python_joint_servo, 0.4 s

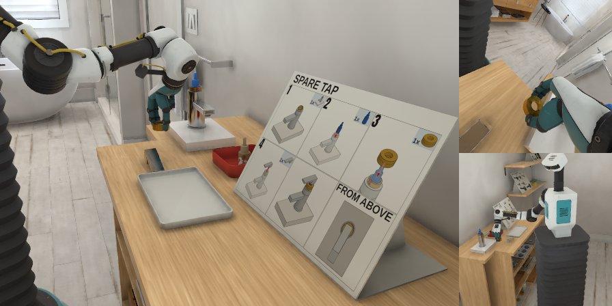R joints 18 43 80 77 -94 -78, 426 -413 926, 0 0 -100, 26 97 0, 41, tips 16 20 124, 23 75 126, 6 76 125, -10 43 56, -22 42 51. Torso joints 455. Base. Camera -375 -1354 1286, 71 61 -34, 65 -76 0
arm.servo_j([0.320, 0.745, 1.391, 1.349, -1.636, -1.355])
arm.gripper.move(0.041)
arm.move_thumb(0.016, 0.020, 0.124)
arm.move_index(0.023, 0.075, 0.126)
arm.move_middle(0.006, 0.076, 0.125)
arm.move_ring(-0.010, 0.043, 0.056)
arm.move_little(-0.022, 0.042, 0.051)
torso.move(0.455)
base.move(0.000, 0.000, 0.000)

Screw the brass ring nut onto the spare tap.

arm.servo_j([0.474, 0.786, 1.470, 1.379, -1.736, -1.118])
arm.gripper.move(0.025)
arm.move_thumb(0.017, 0.045, 0.117)
arm.move_index(0.022, 0.062, 0.122)
arm.move_middle(0.006, 0.064, 0.121)
arm.move_ring(-0.011, 0.043, 0.056)
